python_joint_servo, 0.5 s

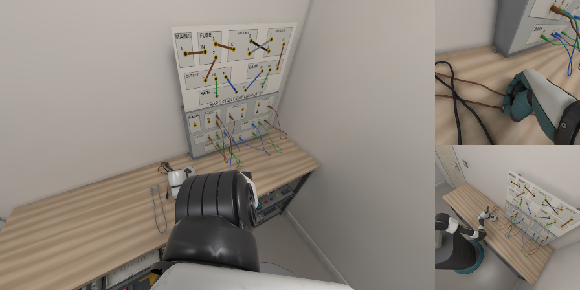R joints -20 38 87 -4 -75 136, 248 -589 -4, 27 -14 -95, -45 -89 1, 0, tips 18 36 106, 19 57 108, 6 43 75, -10 40 66, -22 39 59. Torso joints 462. Base. Head -84 43. Camera -3 -88 750, 8 -73 -68, -99 -10 0
arm.servo_j([-0.358, 0.660, 1.516, -0.073, -1.304, 2.366])
arm.gripper.move(0.000)
arm.move_thumb(0.018, 0.036, 0.106)
arm.move_index(0.019, 0.057, 0.108)
arm.move_middle(0.006, 0.043, 0.075)
arm.move_ring(-0.010, 0.040, 0.066)
arm.move_little(-0.022, 0.039, 0.059)
torso.move(0.462)
base.move(0.000, 0.000, 0.000)
head.move(-1.466, 0.744)

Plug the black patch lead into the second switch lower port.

arm.servo_j([-0.383, 0.694, 1.568, -0.042, -1.338, 2.380])
arm.move_thumb(0.018, 0.040, 0.106)
arm.move_index(0.020, 0.048, 0.107)
arm.move_little(-0.021, 0.039, 0.059)
